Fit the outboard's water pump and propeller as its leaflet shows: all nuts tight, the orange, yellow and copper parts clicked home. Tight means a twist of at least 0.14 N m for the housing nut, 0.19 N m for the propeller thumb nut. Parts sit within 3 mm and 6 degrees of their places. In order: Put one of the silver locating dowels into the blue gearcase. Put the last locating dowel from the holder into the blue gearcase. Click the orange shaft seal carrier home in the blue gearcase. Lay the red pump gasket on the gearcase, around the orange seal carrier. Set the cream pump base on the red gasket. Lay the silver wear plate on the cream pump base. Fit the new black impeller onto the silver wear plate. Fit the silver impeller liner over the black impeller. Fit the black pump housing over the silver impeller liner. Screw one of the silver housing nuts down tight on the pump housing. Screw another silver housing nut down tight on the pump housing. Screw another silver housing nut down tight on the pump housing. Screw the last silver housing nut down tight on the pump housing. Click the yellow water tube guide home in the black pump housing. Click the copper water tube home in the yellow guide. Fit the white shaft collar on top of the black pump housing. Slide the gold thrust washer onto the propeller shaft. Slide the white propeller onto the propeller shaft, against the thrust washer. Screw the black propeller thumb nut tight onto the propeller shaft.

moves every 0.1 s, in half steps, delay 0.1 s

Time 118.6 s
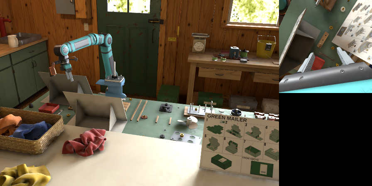C523 R372671693519598499559488420074

R459530479500460511500
R459530479500460509500
R458530481500460509500
R458532481502458510500
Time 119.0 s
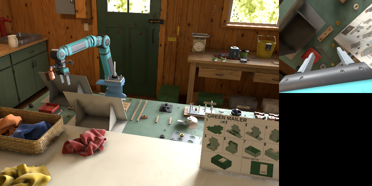C523 R364677689513599503579492439074

R459534479502458510500
R459534479502458510500
R459534479502460510500
R460532482502460510500
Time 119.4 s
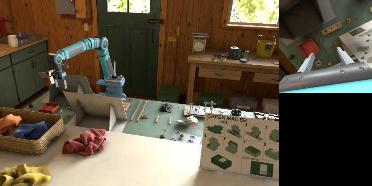C523 R355684685505600508593498462074

R462532483505460509500
R463532481505458509500
R463532479505458509500
R464532482503458508500
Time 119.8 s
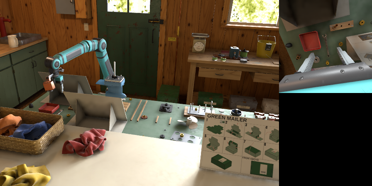C523 R348690681497599511599504489074

R464530482503460508500
R465530480506460507500
R465532480507458508500
R468530479506458507500
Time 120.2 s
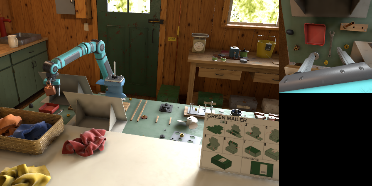C523 R341697677490599513598508516074

R469530482506458507500
R469528482507460508500
R470530480507460508500
R470528480507460508500
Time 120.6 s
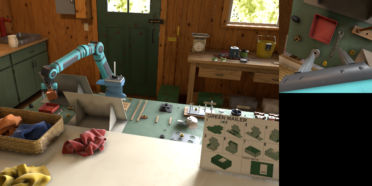C523 R334703674482597514590511542074

R471530481508458506500
R471528481508458506500
R472528479508460506500
R474528480510460507500
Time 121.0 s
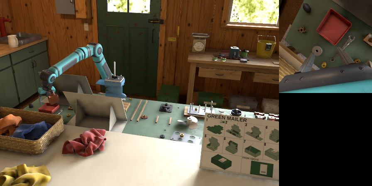C523 R329709670475596513575511565074

R474528480509460509500
R476526480509460509500
R474524480512460508500
R477526479512460508500
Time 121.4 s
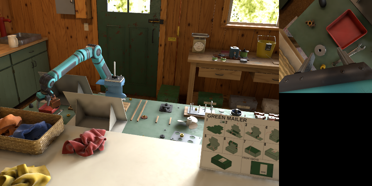C523 R323714666467594512555508583074

R478524481512462508500
R481520485510466507500
R482516486508472506500
R484516486508476506500
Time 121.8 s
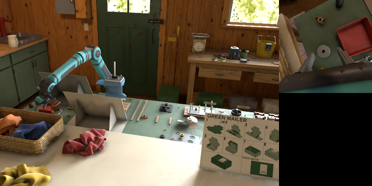C523 R319719662461591511534504594074

R490512489506480505500
R493508492505484502500
R495504496504488502500
R496502498
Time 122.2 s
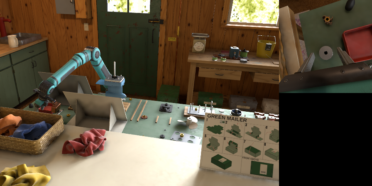C523 R317722660458590510523500597074

R500500500501498503500
hold
R502496501
hold
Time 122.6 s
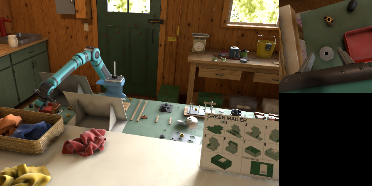C523 R317722660457590510522500598074

hold
R504506502
R504518500
R504530500
R504536500
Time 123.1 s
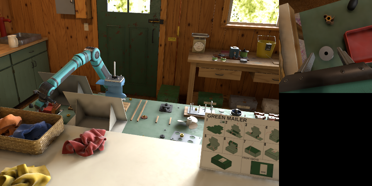C523 R317725660457590510522500597074

R504534502
R504528502500498500500
R502514501
hold
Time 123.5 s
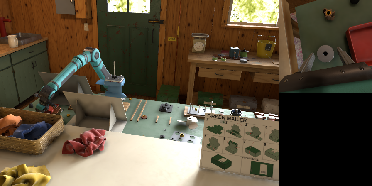C523 R317731660457590510522500598074

hold
R502496501500500500473
hold
hold
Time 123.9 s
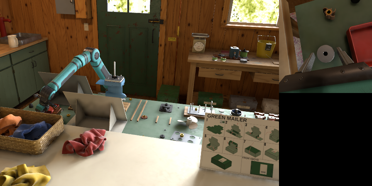C523 R317731660457590510522500598055

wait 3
R501496503498500499490
hold
R501488503
R504476502
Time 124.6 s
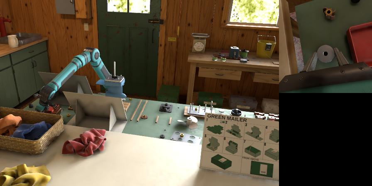C523 R317731660458590509522500598055

R514456508503498499500
R525440518503494499500
R543426535505486498500
R559418549506482496500
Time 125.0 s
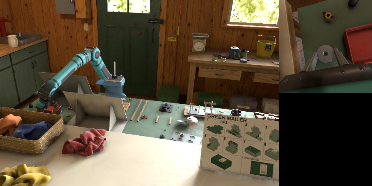C523 R320723662458590509519499598055

R570416554507480494500
R574414555508480493500
R577414554507480494500
R577412552507482494500
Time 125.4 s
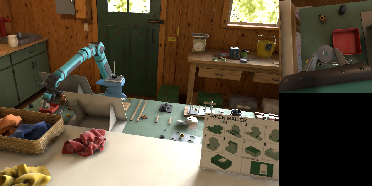C523 R332708671460591507505494600055

R580412551504484495500
R580412547504486495500
R581412545502488496500
R581412543500488496500
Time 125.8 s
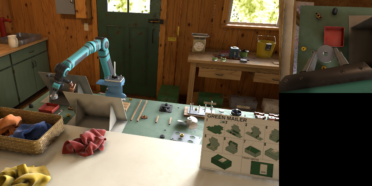C523 R347692680462592506495492599055

R582412541
R583410540497494497500
R584412533497498497500
R585412530495500498500
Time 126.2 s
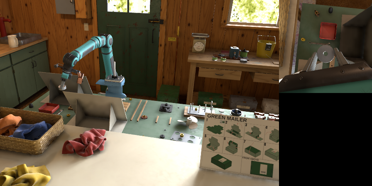C523 R363676688463593503489493599055

R586412523493504497500
R589410522492506499500
R590412519490508498500
R591414517489510500500
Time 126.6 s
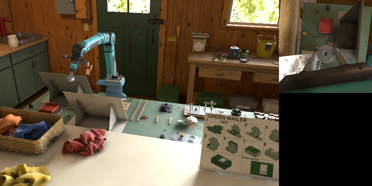C523 R379660692464593499491498600055

R593420518489510500500
R597424519489508500500
R602428522491504500500
R603434524493500501500
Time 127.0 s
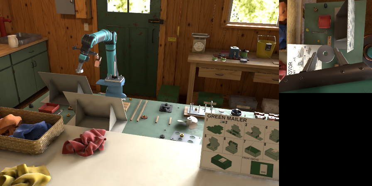C523 R397645695464593495497505600055

R606440528496496500500
R607446531497494501500
R609452536498490504500
R611458537500488504500
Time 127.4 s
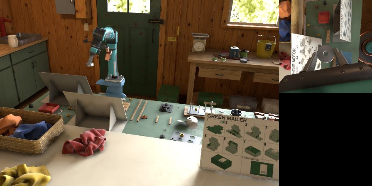C523 R416634700463593491495507600055

R612466539502484505500
R609472540505482504500
R602478541505482504500
R592484539505482504500
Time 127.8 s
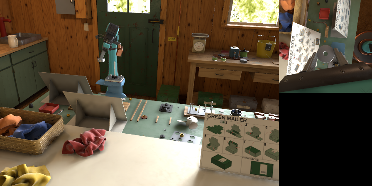C523 R437628706461591489484505599055

R577490533505484504500
R565492527505486504500
R551494523505488504500
R538496517505490504500
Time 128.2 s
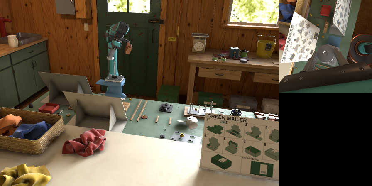C523 R452627712459590487474502597055

R525498513
R512502508
R505506504
R501508503
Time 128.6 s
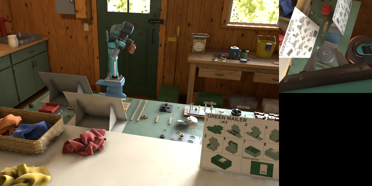C523 R456627714458590487471500596055

R501508503
R499506502500498500500
R499502502
hold
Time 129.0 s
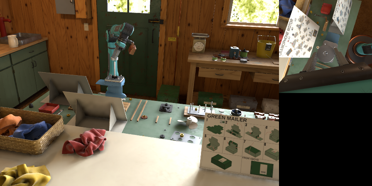C523 R457629714458590487470500595055

hold
hold
hold
R497498503
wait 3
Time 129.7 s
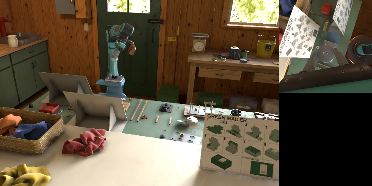C523 R456629714458590487470500595055

R497506503
R497516503
R497528503
R498532504499500497500
R499522502
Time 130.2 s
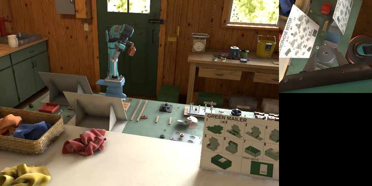C523 R456633714458590487470500595055

hold
R499504502
R498510504
R498516504
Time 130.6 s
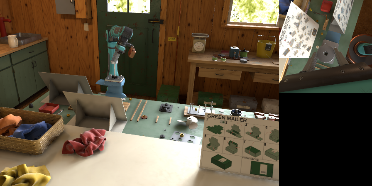C523 R456636714459590487470500595055

R498520504
R499526502
R497536503
R497550503
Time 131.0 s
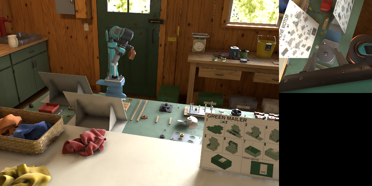C523 R456641714459590487470500595055

R497562503
R497568503
R497568503
R497558503
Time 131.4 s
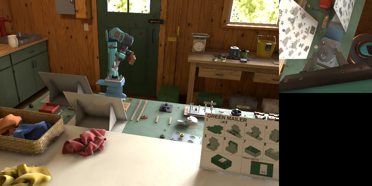C523 R456652714459590487470500595055

R497546503
R497534503
R497526503
R497524503
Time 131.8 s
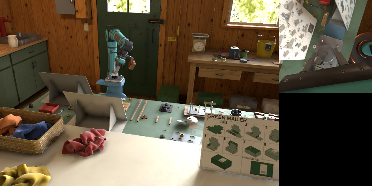C523 R456661714459590487470500595055

R497524503
R497522503
R497516503
R497508503
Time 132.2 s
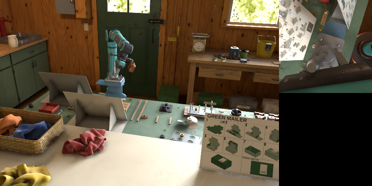C523 R456666714459590487470501595055

hold
hold
R497500503500500500511
hold
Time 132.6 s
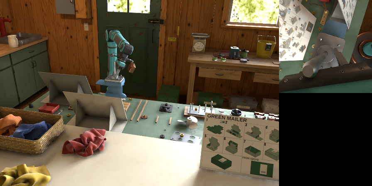C523 R456666714459590487470500595059

hold
hold
R499492502
R499484502
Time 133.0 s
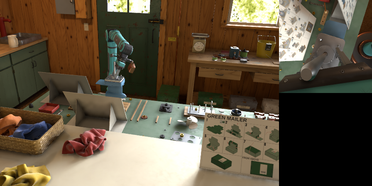C523 R456666714459590487470500595066

R505468504
R512450508
R535446514
R569458522502498501500
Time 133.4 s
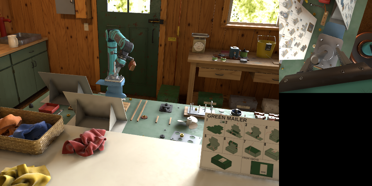C523 R459659715459590487470501595066

R595488523505492498540
R606524519511482496540
R605552515515476491535
R605564510516472490500
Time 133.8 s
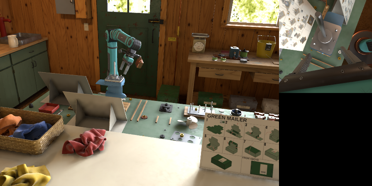C523 R477661718462592488461496592110

R605568510516470490500
R605568510516470490500
R603568509514470489500
R604568507514468489500
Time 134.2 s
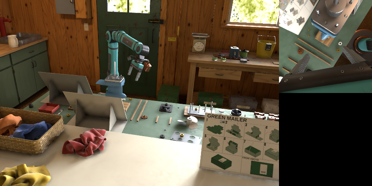C523 R497674719470595491444490582110

R603568509512468488500
R605568510513468486500
R603568509513468486500
R604568507512468488500
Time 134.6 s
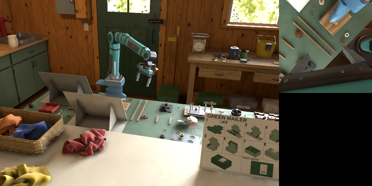C523 R517687720478597493427489568110

R606568508510468487500
R605568510510468487500
R603566509508468486500
R604568507508468486500
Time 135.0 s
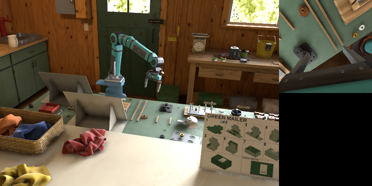C523 R537700721486599496414490551110

R600564508507470485500
R593560509506472487500
R582552508505474489500
R572544506505478489500
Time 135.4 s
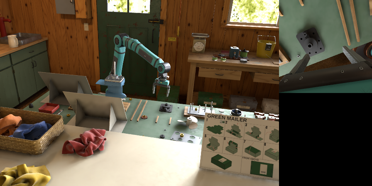C523 R554712722494600498406495534110

R559536505504482491500
R545528503501486492500
R533520504501488494500
R523512504
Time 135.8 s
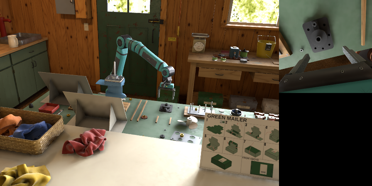C523 R564718722499600499403499524110

R512506503501496498500
R505502502501498498500
hold
hold
